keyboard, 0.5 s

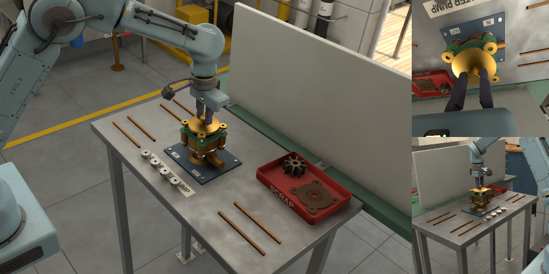R 13 581 863, 0 100 0, -63 0 78, 23. Base. Camera 717, 3 60 80, 100 -4 0

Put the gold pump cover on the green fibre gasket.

> f12 x11
